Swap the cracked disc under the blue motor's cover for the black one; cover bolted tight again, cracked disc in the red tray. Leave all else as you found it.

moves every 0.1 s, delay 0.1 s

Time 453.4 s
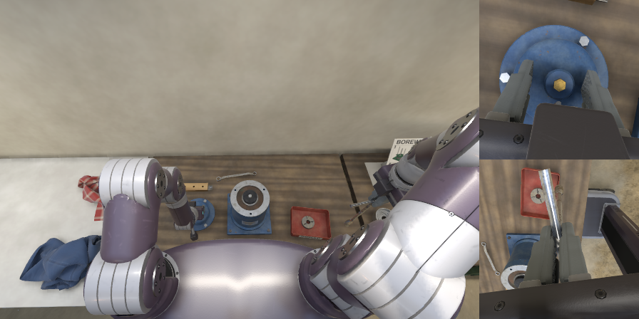C557 R597661315500600500523500403009e565552281 L452754346499585552600500502056e451635316

L499500499500500500460
L499500499500500500460
L500499499500500500460
L500499499500500500490
L500497499500500500490
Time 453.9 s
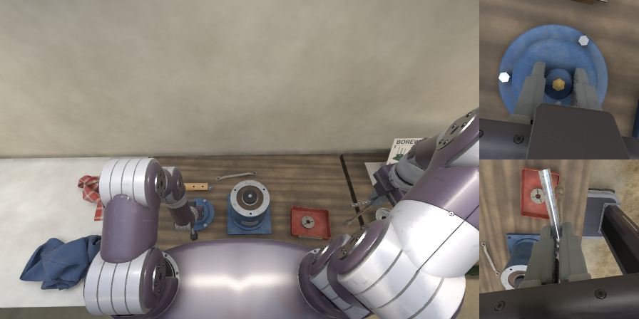C557 R598661315500600500523500403009e566552281 L452754345499585552600500502031e452635315

L500486499500500500490
L500472499
L500455502
L500442499
L500437499
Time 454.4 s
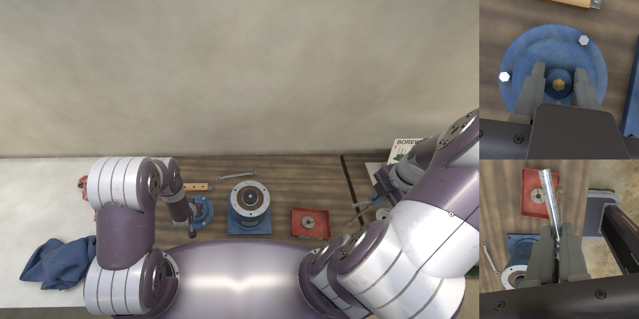C557 R598661314500600500523500403009e566552280 L452739344499586550600500502031e452619315

L500440501
L500443502
L499443502
L500442502
L503443502
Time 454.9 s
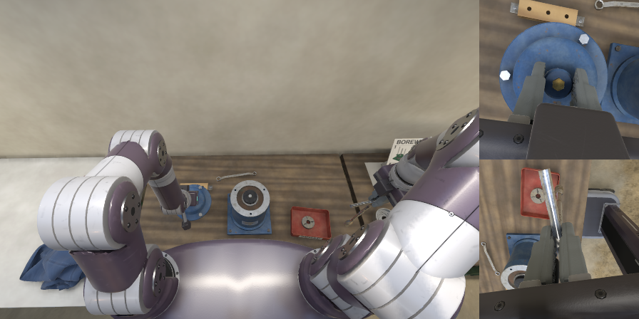C557 R598661314500600500523500403009e566552281 L452713344499586550600500502031e452596312

L517451502503505500500
L532461502502510500500
L546475502502514500500
L554486503502516500500
L557493502502517500500
